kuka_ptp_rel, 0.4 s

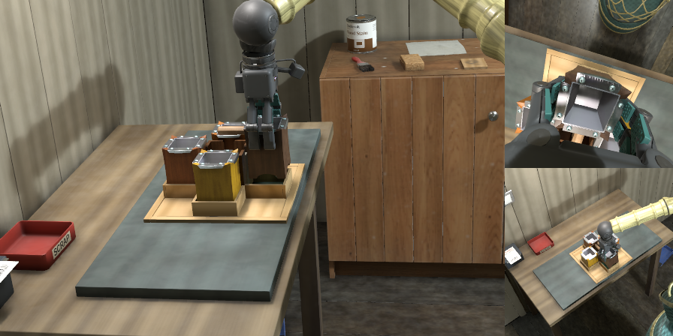R joints 139 54 45 117 -68 -81 -114, 631 -306 154, -2 -7 -100, 28 96 -8, 80. Torso joints 519. Camera 776 1277 727, -7 -92 -38, -99 10 -8

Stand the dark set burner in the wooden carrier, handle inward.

PTP_REL {A1 -1.17, A2 -0.78, A3 -0.36, A4 -0.67, A5 -0.52, A6 1.23, A7 -0.08}
GRIP(68.5)
